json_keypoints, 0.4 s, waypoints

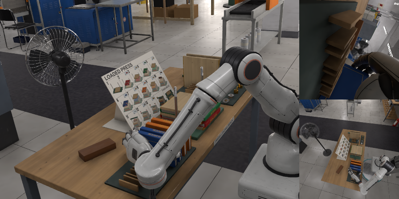R 486 251 71, 4 -95 -30, 100 4 0, 136, tips 24 -29 168, 30 162 169, 6 162 169, -17 162 166, -39 148 145. Base. Camera -135 1120 762, 53 -74 -41, -83 -56 -8
{"arm": {"points": [481.5, 365.3, 107.3, 408.0, 247.9, 71.2, 564.2, 253.9, 71.6], "thumb": [24.4, -29.0, 167.7], "index": [30.4, 161.9, 168.6], "middle": [6.0, 161.8, 169.4], "ring": [-17.2, 162.1, 165.5], "little": [-38.7, 148.5, 144.8]}, "base": [0.0, 0.0, 0.000]}

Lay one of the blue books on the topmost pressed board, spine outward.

{"arm": {"points": [479.4, 359.4, 186.5, 409.3, 240.8, 147.4, 564.6, 255.4, 137.1], "thumb": [18.8, 2.0, 175.7], "index": [29.1, 140.9, 175.4], "middle": [6.6, 149.8, 172.5], "ring": [-17.5, 157.1, 167.6], "little": [-40.0, 152.8, 141.3]}, "base": [0.2, 0.0, 0.000]}
